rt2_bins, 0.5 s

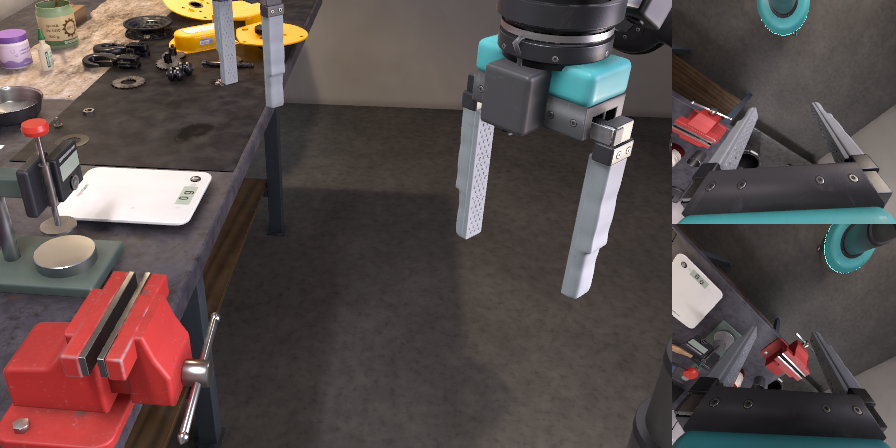R 348 -444 1207, 0 0 -100, 0 100 0, 80. L 399 -32 1223, 0 0 -100, 0 100 0, 80. Camera 753 202 1491, -54 -66 -53, -77 63 0

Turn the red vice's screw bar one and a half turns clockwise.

0 133 137 98 115 97 109 167 128 128 128 128 128 128 0
